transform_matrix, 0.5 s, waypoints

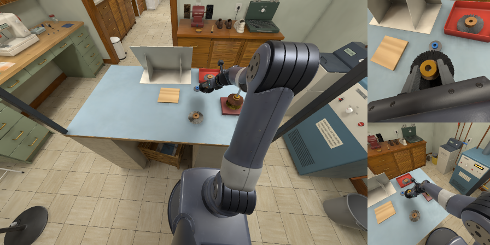R 651 53 986, 57 41 -71, 57 -82 -1, 38. Base. Head 4 56. Camera 12 158 1492, 56 4 -83, 7 -100 0
matrix: 0.588 0.571 0.573 0.651 0.399 -0.821 0.409 0.053 0.703 -0.012 -0.711 0.986; gripper: 0.038
base: 0.000 0.000 0.000
head: 0.068 0.978

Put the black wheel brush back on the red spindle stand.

matrix: 0.625 0.490 0.608 0.629 0.336 -0.872 0.357 -0.026 0.705 -0.019 -0.709 1.070; gripper: 0.028
head: 0.067 0.976
